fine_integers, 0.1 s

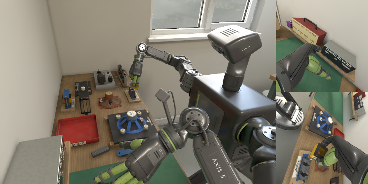R 237 -557 162, 14 -24 -96, 36 92 -17, 49, tips 15 16 124, 24 80 125, 6 80 125, -10 43 56, -22 42 51. L 498 171 323, 66 -51 -56, -61 -79 1, 96, tips 15 12 123, 21 -106 124, 4 -106 125, -13 -107 122, -28 -104 102. Base. Camera 529 489 698, -25 -84 -49, -96 28 2
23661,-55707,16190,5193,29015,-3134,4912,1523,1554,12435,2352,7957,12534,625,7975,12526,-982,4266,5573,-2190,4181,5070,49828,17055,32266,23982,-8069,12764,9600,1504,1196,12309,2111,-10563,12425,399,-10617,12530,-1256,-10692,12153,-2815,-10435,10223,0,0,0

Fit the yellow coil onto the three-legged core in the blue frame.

23624,-58508,16045,9504,28196,-2222,3422,1796,4854,11536,2196,6141,12229,586,6372,12125,-993,4242,5597,-2119,4099,5142,49837,17061,32272,23974,-8059,12766,9600,1502,1195,12310,2112,-10563,12425,399,-10616,12531,-1257,-10692,12153,-2816,-10435,10223,4,0,0
